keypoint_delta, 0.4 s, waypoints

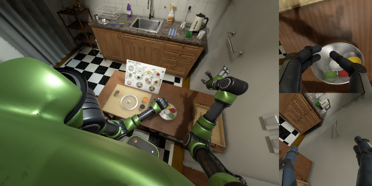R 504 478 435, 49 29 82, 51 -86 -1, 126, tips 0 -75 146, 12 74 147, -12 74 147. L 195 839 328, -3 100 -3, 59 4 81, 18, tips 0 18 144, 12 -17 146, -12 -18 146. Base. Camera 1729, 0 86 52, 100 0 0

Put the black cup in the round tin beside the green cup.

R501499500498502498498502502t500500500i500500500m500500500 L397504547488501491514499489t500498500i500503500m500503500 B500500500
